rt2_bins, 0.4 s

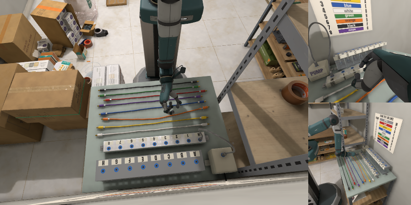R 572 67 96, 59 55 -59, 75 -63 17, 12, tips 18 28 107, 18 66 108, 7 43 74. Base. Camera 884 -10 827, -44 -3 -90, -1 100 -3

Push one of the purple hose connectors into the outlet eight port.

0 112 56 130 62 149 120 224 128 128 128 128 128 128 128 128 128 128 128 128
